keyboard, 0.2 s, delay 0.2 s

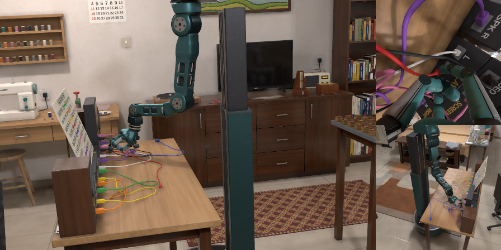R -406 589 2007, -79 60 -12, -60 -80 -9, 21, tips 0 30 105, 10 6 149, -13 8 150. Base. Camera 628, -1 23 97, 100 5 0

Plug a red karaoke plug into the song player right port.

> x15
